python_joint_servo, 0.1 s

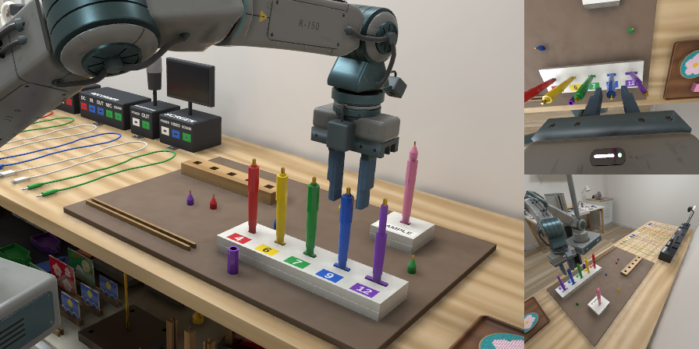R joints -86 -54 -109 81 -50 81 -9, 384 -475 955, 0 0 -100, -23 -97 0, 34. Torso joints 448. Camera -398 -722 1281, 84 41 -35, 45 -89 3
arm.servo_j([-1.500, -0.934, -1.902, 1.419, -0.880, 1.407, -0.163])
arm.gripper.move(0.034)
torso.move(0.448)

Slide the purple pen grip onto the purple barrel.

arm.servo_j([-1.493, -0.883, -1.862, 1.378, -0.836, 1.480, -0.182])
